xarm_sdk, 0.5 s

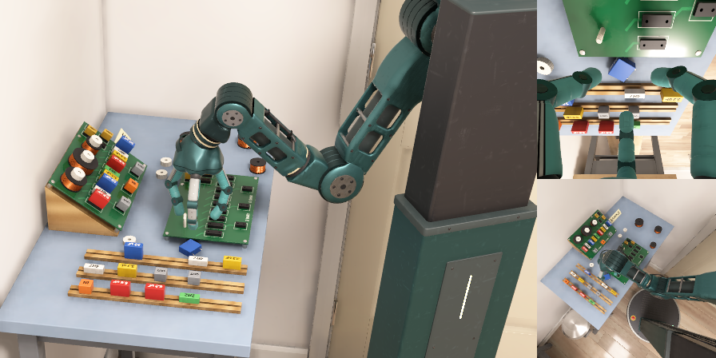R 141 417 78, -18 8 -98, -80 -59 10, 60, tips 0 -39 153, 33 19 153, -33 19 153. Base. Camera -1089 795 949, 79 -33 -52, -35 -93 7
arm.set_servo_cartesian([141.3, 416.8, 78.3, 174.3, 9.5, -54.9])
arm.set_gripper_position(347)
arm.move_thumb(0.0, -38.6, 152.7)
arm.move_index(33.1, 19.1, 152.8)
arm.move_middle(-33.4, 19.3, 152.6)
base.move(0.0, 0.0, 0.0)

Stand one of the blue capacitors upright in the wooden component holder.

arm.set_servo_cartesian([135.4, 426.9, 63.1, 175.0, 8.5, -54.8])
arm.set_gripper_position(349)
arm.move_thumb(0.0, -38.7, 152.7)
arm.move_index(33.3, 19.2, 152.7)
arm.move_middle(-33.6, 19.3, 152.6)
